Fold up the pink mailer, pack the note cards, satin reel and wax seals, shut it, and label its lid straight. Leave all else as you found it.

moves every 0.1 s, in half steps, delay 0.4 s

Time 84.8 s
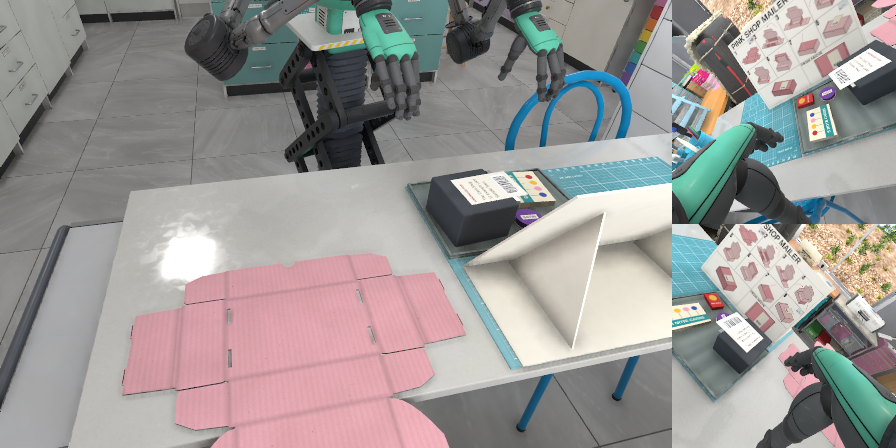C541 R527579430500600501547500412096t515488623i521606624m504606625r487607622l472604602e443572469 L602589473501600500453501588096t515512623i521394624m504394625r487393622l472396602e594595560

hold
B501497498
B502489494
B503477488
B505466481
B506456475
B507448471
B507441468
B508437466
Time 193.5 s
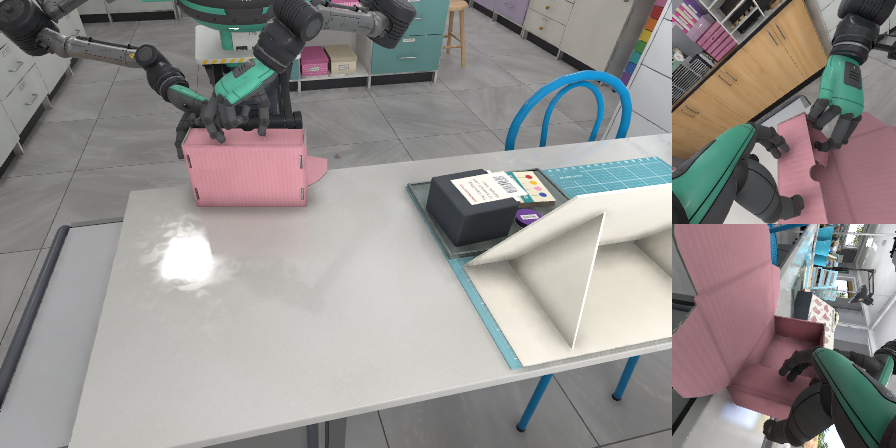C541 R435613435503554416600497501060t515509625i524585625m506585625r490540566l479539559e332574502 L460593425498600499595503530058t515490624i524417625m506417625r490460566l479461560e530565498

R496516481468502501500t500499500i500501499m500497499r500500497
R498512485472502500500t500504499i500493499m500491499l500501498
R499510487477504500500t500506499r499501499
R502506487478504499500t500501500i500495500m500493500
R503504489478504499500t500501500i500497500m500496500
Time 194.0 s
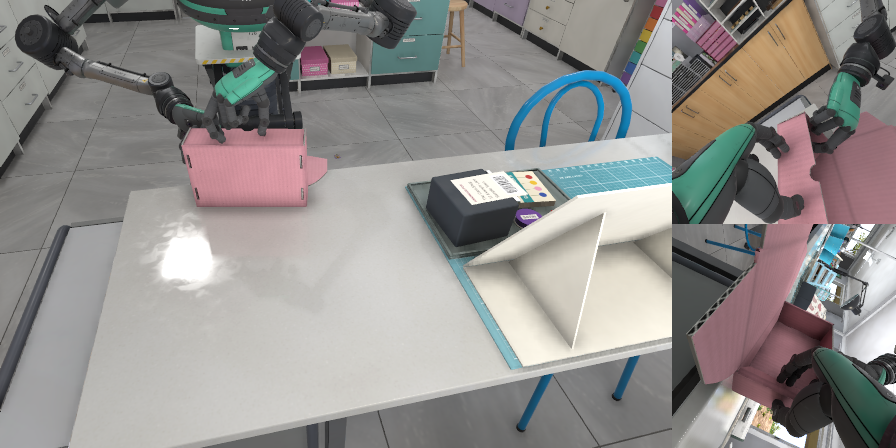C541 R435617430502523403600500502025t516533621i523572624m506575623r491540562l479540556e335587511 L460593425497600498595503530058t515490624i524417625m506417625r490460566l479461560e530565498

R505502488479504501500t501504500i500497500l500500501e520526514
R505502488479502501500t501507499i500496500m500497500
R505502488481502500500t501509498i500495499m499497500
R504500491484502500500t501512497i499495499m499496500l501500500
R504500491488502500500t501514496i499494499m500496500
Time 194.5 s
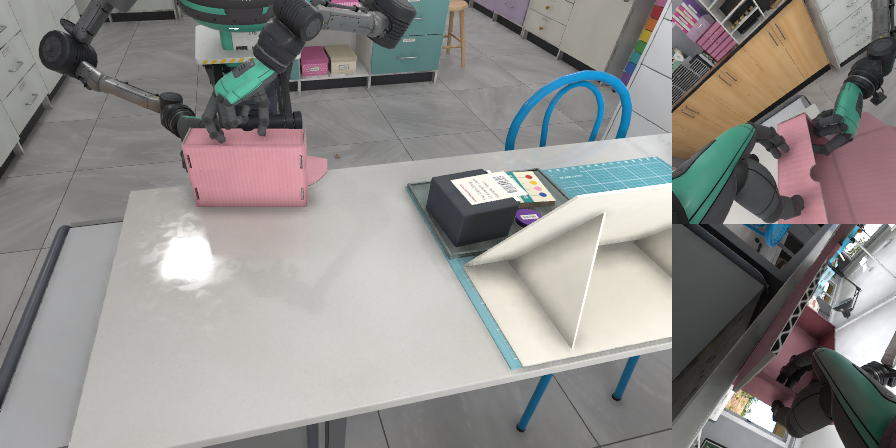C541 R435618428499504400600500499020t516532622i523567624m507568623r490541561l479540555e340595517 L460593425497600499595503530058t515490624i524417625m506417625r490460566l479461560e530565498

R501500490493502500500t501515495m500495499
R499498491t501517495i499493499m500495499
R496498493497500499500t501519493i499492498m500494498l500500499 Lt502489500
R495498491t501520493i499491498m500493498r500501499
R495498491t501520492i499489497m500491497
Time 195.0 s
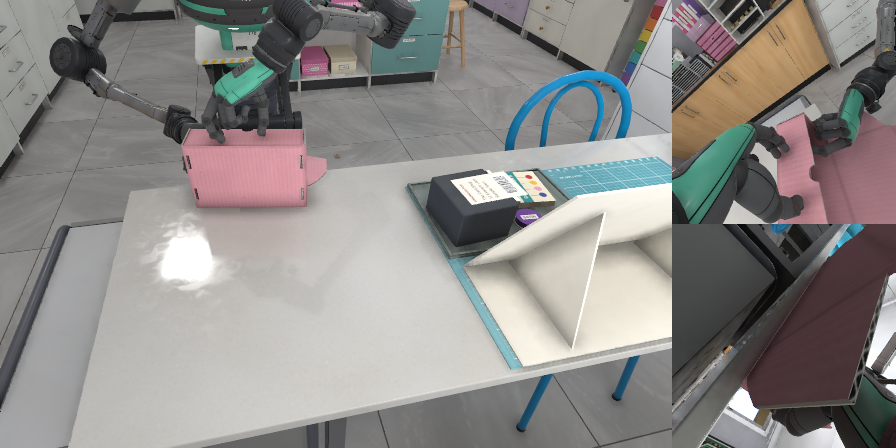C541 R436618428498491400600500498018t516532623i523566625m506566624r490541561l479540555e343599518 L460593425498600498595503530058t514490624i524417625m506417625r490460566l479461560e530565498

R493498492 Lt503490500
R493498492t501522491i499488497m499489496
R492498491 Lt503491501
Rt501523490i498487496m499488495r500500499
Lt503492501
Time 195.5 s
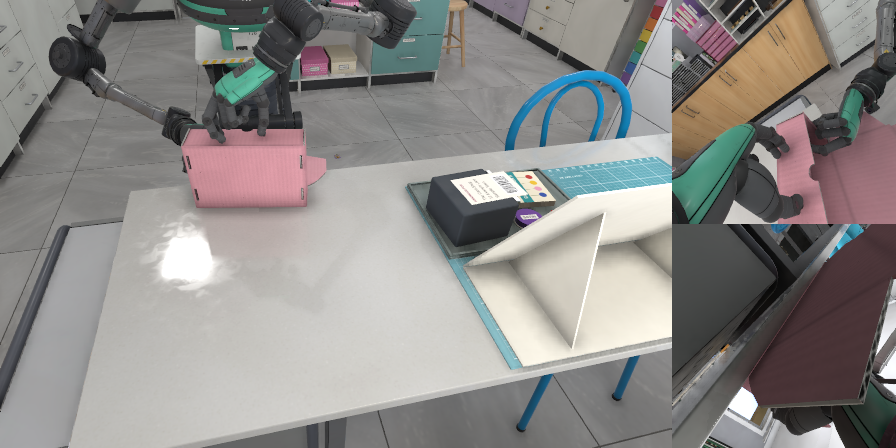C541 R435618428499490401600500499017t516534623i524566625m507567625r490542560l478540554e343598518 L460593425497600498595503530057t514489624i524417625m506417625r490460566l479461560e530565498

Rt502524490i498485496m499486495l500500499
Rt502525489 Lt503493500
Rt502526488i498484495m499485494r500500499
hold
Rt502528487i498482494m500484493r500501499l501501499 Lt503494499
hold
Rt503530485i497482494m499483493
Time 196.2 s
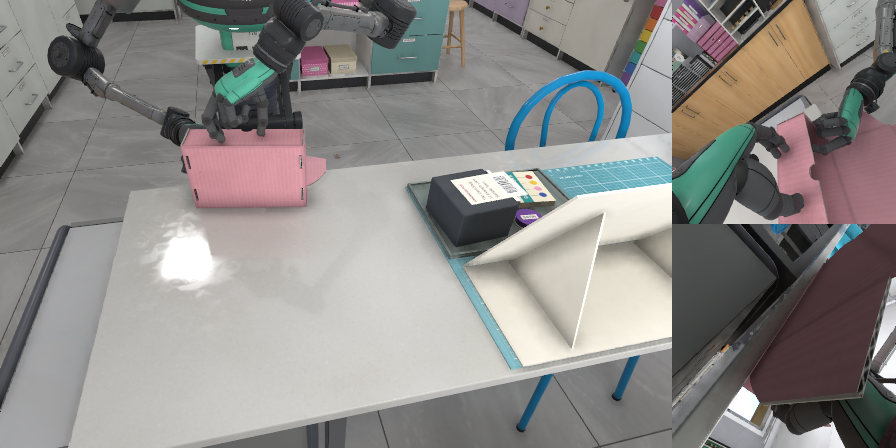C541 R435618428499490400600500499017t516535623i524567625m506567625r490542559l478540554e342598518 L460593425497600498595503530057t515488625i524417625m506417625r490460566l479461560e530565497

Lt503494500
Rt503531484i497481494m499482493r500500499
Lt503494501
R492496491499494498500t504533483i498480493m499481492l500500499 Lt503495501
R488496491499480498500
R485496490500470500500t503534481i497479493m499481491
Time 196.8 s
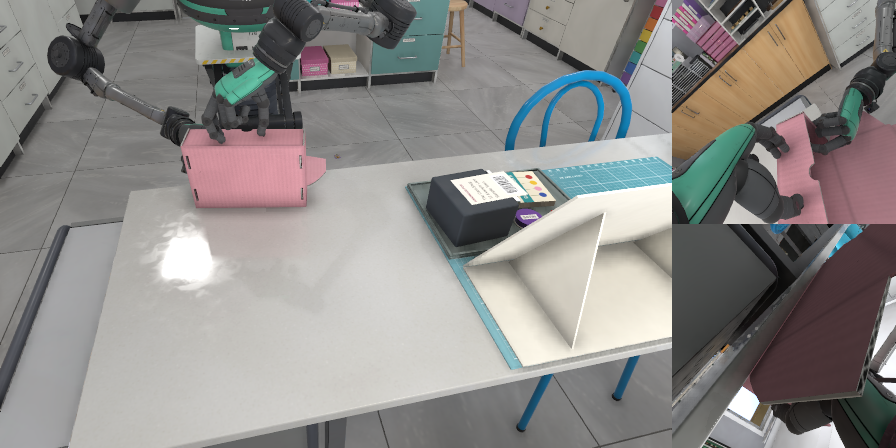C541 R435618428499490400600500499016t516535623i523567625m506567625r490542558l479541553e342598518 L460593425497600498595503530057t515489624i524417625m506417625r490460566l479461560e530565497

R487496489500468500500
R488496491500466500500t504531482i497479492m499481491r500501499
R491498493500466500500t504531482i497481493m498482492
R489498493500466500500t504532481i497481492
R487498494502466499500i496480492m499481491l500501499
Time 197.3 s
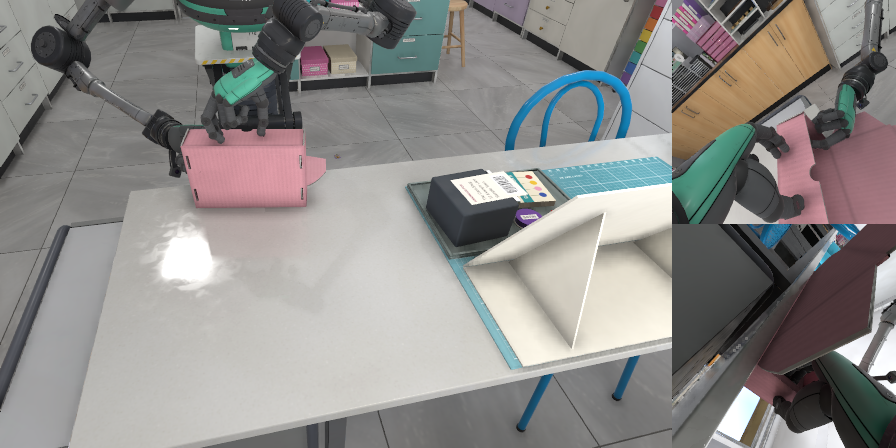C541 R433618427515491402599500515008t517541621i524564625m507564624r490542557l478541552e337591515 L459593425497600498595503530058t515490624i524417625m506417625r490460566l479461560e530565497

R489498493502470499500t504530482i496479491m499479489
R490498494502476499500
R491498496i498477490m497478488r500500499
hold
R499500498500506500500 Lt502497500
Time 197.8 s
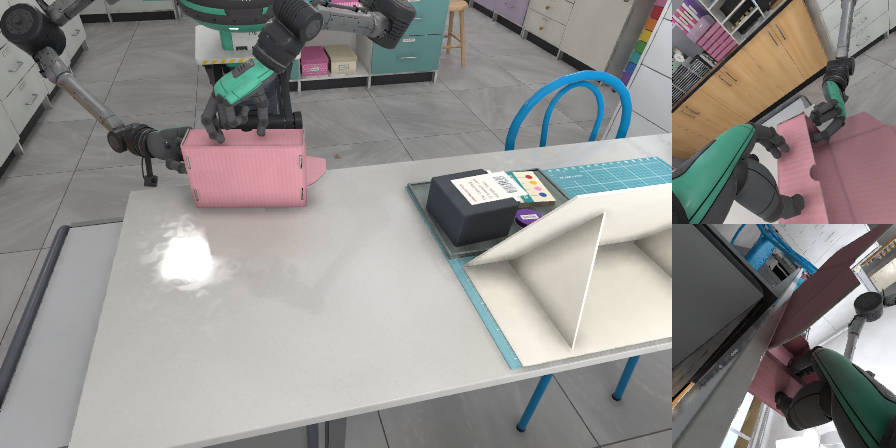C541 R431618425543490410590501544002t516545620i522562625m508562625r490543557l478542551e332576503 L460593425497600498595503530058t515489624i524417625m506417625r490460566l479461560e530565497

R503498501500516500500 Lt502498500
R505498501502524499500
R509498499502530499500 Lt502498501
R511498498502532499500 Lt501498501
R512498497500534500500t503527485i498481491
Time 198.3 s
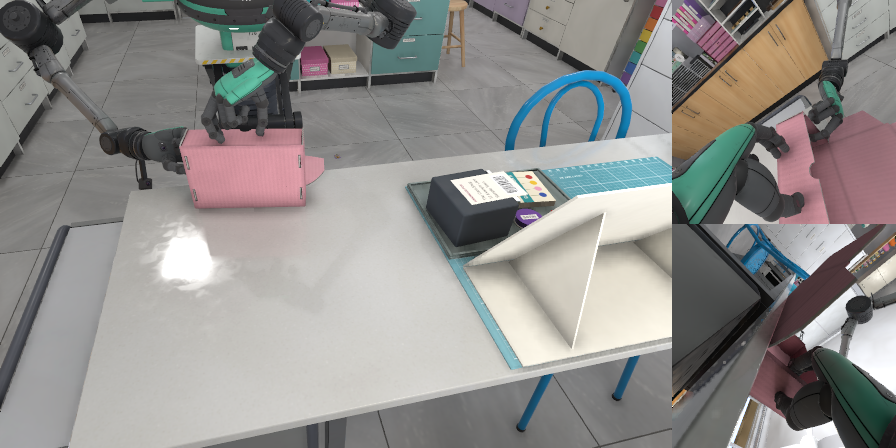C541 R430617425542490410591500542002t517544620i523561625m511562625r490543556l478542551e332577504 L459593425497600498595503530057t516488624i524417625m506417625r490460566l479461560e530565497

R511498496500530500500t501513494i499491497m497491496
R509498495502526499500t500501499i500501500m500501500 Lt502498501
R507498496502518499500t500501499i499503501m501503501
R504498495500510500500t500501499i500504501m502504501
R504500495500504500500t500501499i500503500m501503500
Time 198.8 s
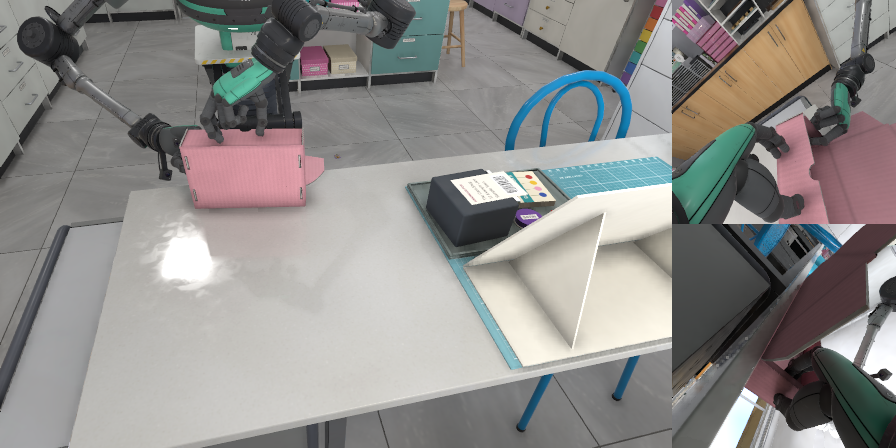C541 R432618426519490402598500519003t517542621i523559624m510560624r490543556l478542551e334586511 L459593425497600498595503530058t515489624i524417625m506417625r490460566l479461560e529565497

R504500495500502500500t499499499i500504500m501504500e507510508
R505500497500504500500t498492501m498503500r500498504l500498503 Lt502499500
R506500499500504500500t498489502i500502500r500499504
R509502499502506499500t498488503m497501500r500498507l501498506
R509502499502508499500t499495502m497499500r500499507l501499507
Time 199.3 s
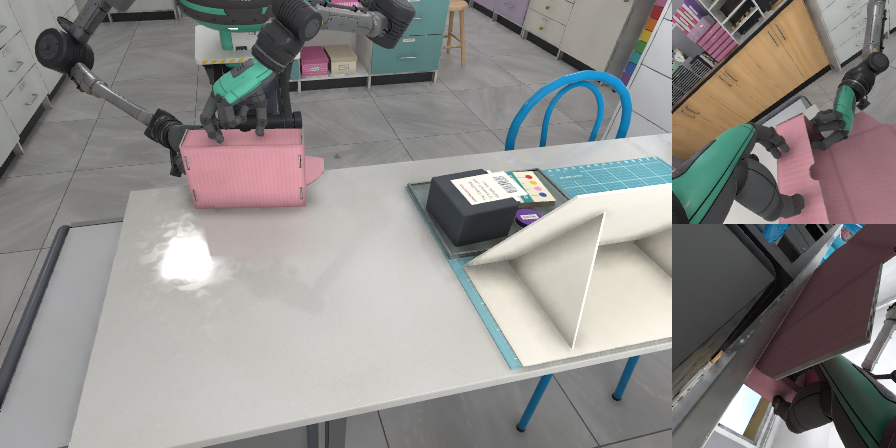C541 R433617426508490401600500508010t517539621i523563625m511564625r490543556l478542551e338593516 L459593425497600498595503530057t515489625i524417625m506417625r490460566l479461560e529565497

R509502499500510500500t500502501i501496500m498495500 Lt502500501
R506502499501508502500
Rt500505500i500496500m500496500 Lt502500501
R499502498500502500500t500504500i500496500m500496500
R498502497500502500500t500499500i500496500m500496500 Lt501501500
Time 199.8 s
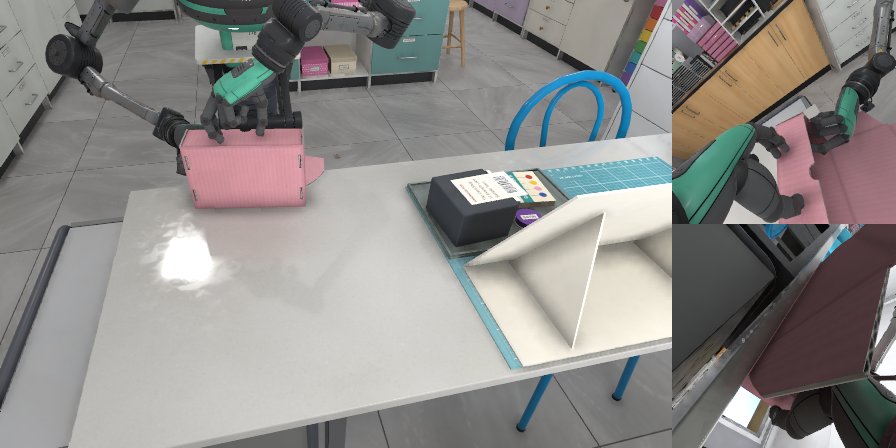C541 R435617427502490401600500502022t515527624i523565625m507565625r490540565l479539559e342598519 L459593425497600498595503530057t515489624i524417625m506417625r490460566l479461560e530565498

R496502498i500496500m500496500
R496502498i500495500m500495500
R496502498i500495500m500495500
Rt500501500i500498500m500499500
Rt501514497i498495498m499495497r500500499l500500499 Lt502501501
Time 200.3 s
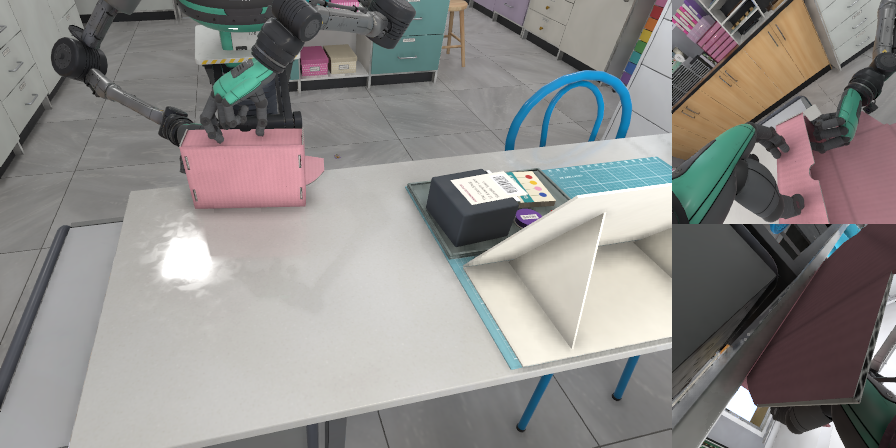C541 R435617427500490400600500500013t515531624i524559625m507559625r490541566l479539560e343599520 L459593425497600498595503530058t515489624i524417625m506417625r490460566l479461560e529565497

R497502495t503529489i497487494m499487493r500500497l500500497
Rt505540479i496480490m498480488
Rt506538478i496479489m498480487r500500497 Lt501502501
Rt506538478i496477488m497478487r500500497l501501498
Rl501501498
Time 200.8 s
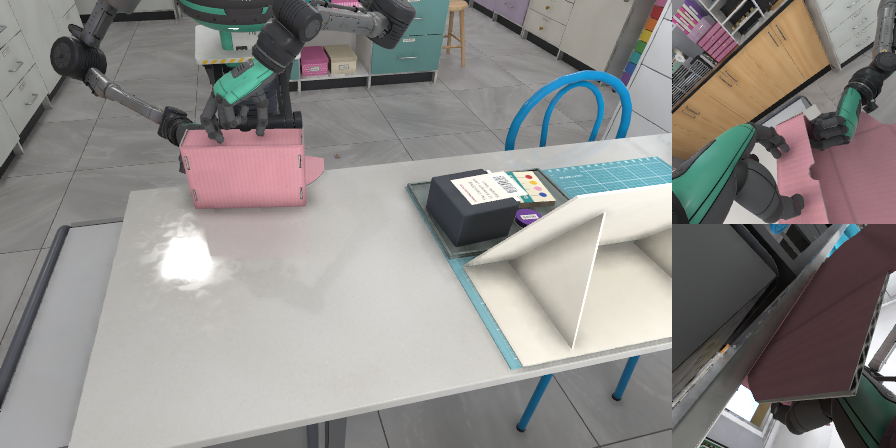C541 R434617427500491400600500500006t515535623i523556625m506556625r490541565l479539559e342598520 L459593425497600498595503530058t515489624i524417625m506417625r490460566l479461560e530565498

Rr500500497l501501498 Lt501502501
Rr500500497l500500498
hold
Rt505538478r500501497l500500498 Lt501504500i500499500m500498500
L502510499t501510500i500493500m500493500
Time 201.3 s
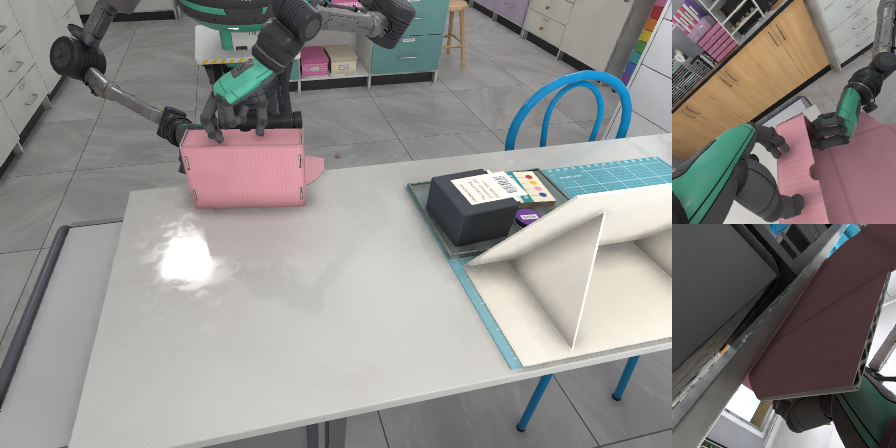C541 R434617427500491400600500500003t515537623i523555625m507555625r490541560l479540555e342598520 L459593425497600498595503530058t515489624i524417625m506417625r490460566l479461560e529565497

L501482497500496504500t502518499i500488500m500487500
R497502490500500500500r499501499l500501498 L492464495500482504500t502520498i500489500
R499500487500496500500 L480456493499464503500t500509499
R499500482500494500500 L467474492500442500500t499499500
R497500476500492500500 L457490486502424499500t498496501
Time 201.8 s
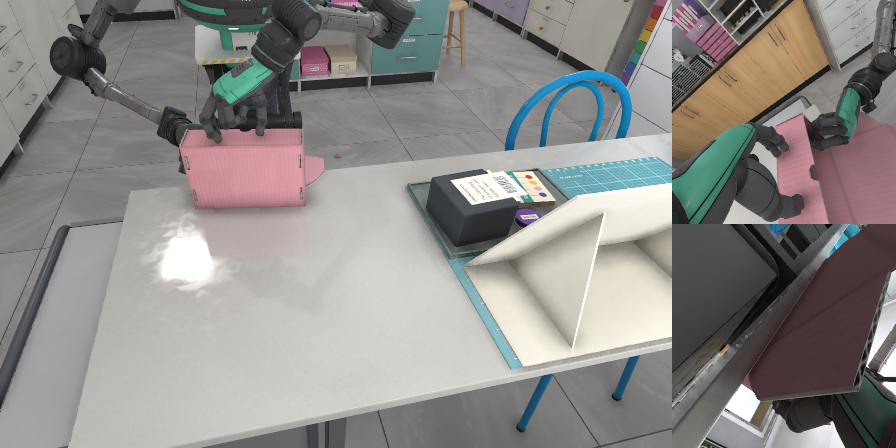C541 R434617426500490400600500500003t515537623i523555625m507555625r491541557l479541552e342598520 L459592425497600499595503531072t516497625i524410625m506410625r490460566l479461560e530565497

R498500473499490498500 L451502485503412498500e479482484
R496500474499490498500 L448504482503408498500e460478475
R497500479500492500500 L446504483502406499500
R497498483 L446504483501406497500
R499500491500496500500 L446504483502404496500
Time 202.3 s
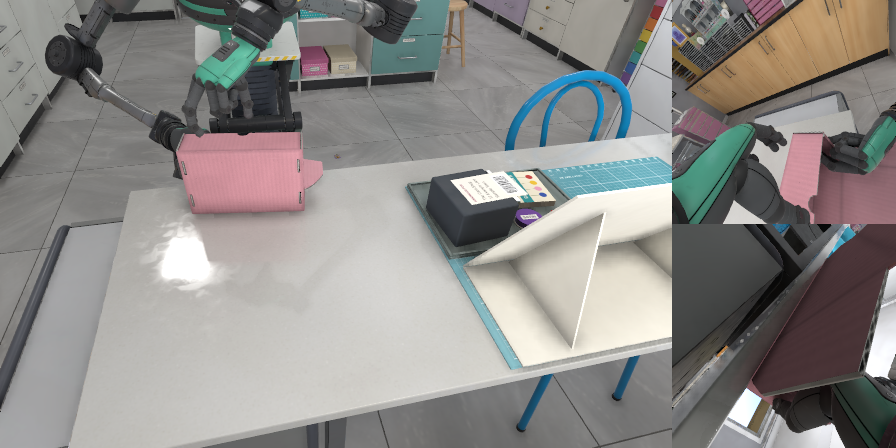C541 R433617422504490401600500504003t515537623i523555625m507555625r490542556l478541551e342597517 L452586422497600499571503571085t515504624i524404625m506404625r490460566l479461560e530562497

L446506483502406496500e379460472
L461504488502432496500e406458483
R500500500 L484500496500468496500e455476494
hold
hold
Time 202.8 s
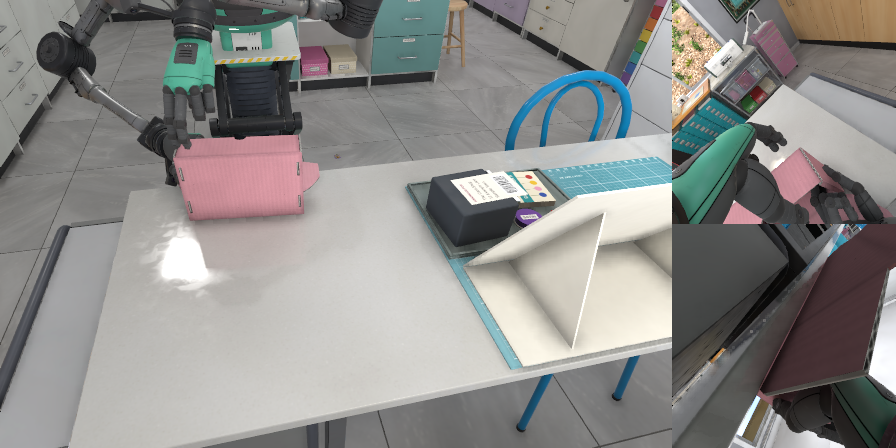C541 R433617417510490401600500510003t515537623i523554625m507555625r490542556l478541551e341594512 L438587418498600500493500600085t515503624i524404625m506404625r490460566l479461560e512557489

hold
hold
Ri496479489m498478486r500501500
hold
L500500500
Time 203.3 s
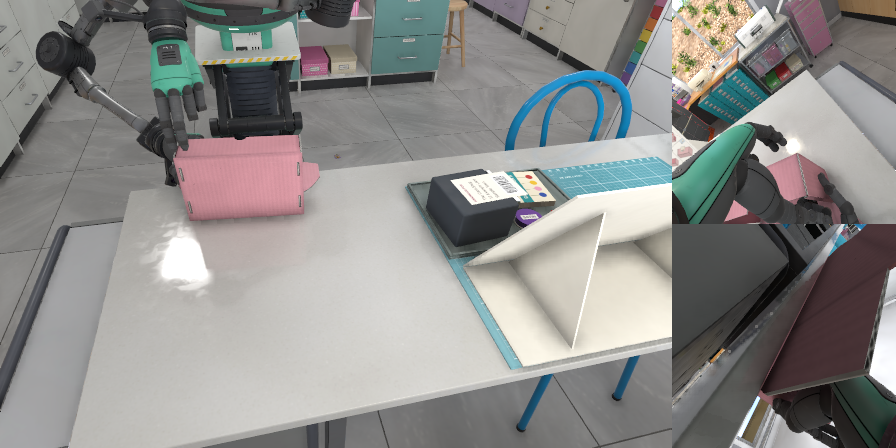C541 R433617417510490401600500510003t515537623i523554625m507555625r490542556l478541551e341593511 L435588417500600500471500596085t515503624i524404625m506404625r490460566l479461560e499552487

hold
hold
L499520498500502500500e504498500
L500540496500504500500e507498500
L501546495500506500500e510496501
L500538496t500497500i500504500m500503500e508492502
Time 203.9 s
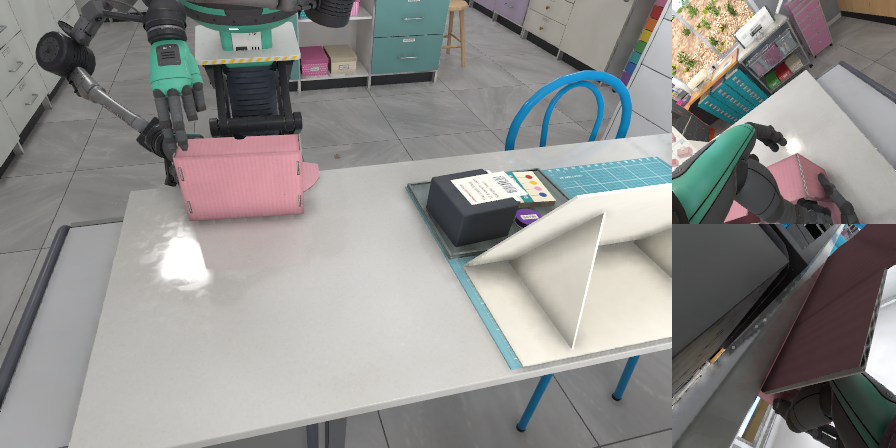C541 R433617417510490401600500510003t515537623i522555625m506555625r490543556l478541551e341593512 L435588417500600500471500596085t515503624i524404625m506404625r490460566l479461560e499552487

L501526497501502502500t500492500i500510500m500509500e503496501
L499516498501502502500t500488500i500513500m500513500
Lt500489500i500513500m500512500
L500502500t500493500i500506500m500511500
Lt500499500i500501500m500501500
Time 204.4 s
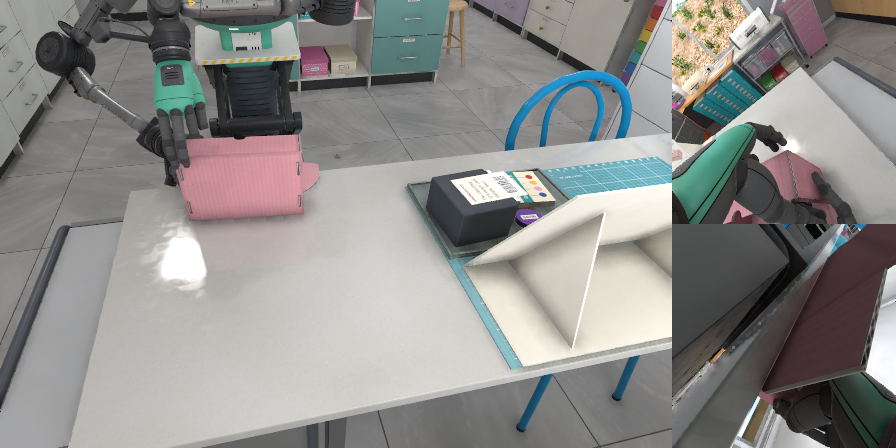C541 R433617417510490401600500510003t515537623i522555625m506555625r490543556l478541551e341593512 L434597416500600500475500597081t515501624i524406625m506405625r490460566l479461560e500550487

Lt501480499i499508500m500508499r500500499l500500499
Lt502461493i498517498m500516496r500500497l500500497
Lt504449487i498524496m499523494l501500497
Lm499524494r500500497
Lt504450486i498527495m499526493r500500497l501499497
hold
